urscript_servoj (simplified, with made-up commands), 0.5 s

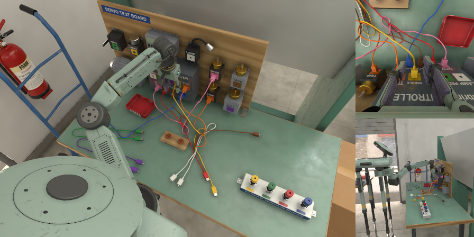R joints -62 108 81 82 -105 -96 -23, 776 182 163, 9 0 -100, -1 100 0, 41. Torso joints 597. Base. Camera 144 -228 1008, 48 30 -83, 45 -89 -6
servoj([-1.0868, 1.8833, 1.4191, 1.4287, -1.8277, -1.6734, -0.3977])
rq_move(168)
set_torso([0.597])
set_base([0.000, 0.000, 0.0000])

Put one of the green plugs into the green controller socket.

servoj([-1.4165, 1.8148, 1.2670, 1.7761, -1.8817, -1.7178, 0.0370])
rq_move(144)
set_torso([0.598])
set_base([0.000, 0.000, -0.0001])
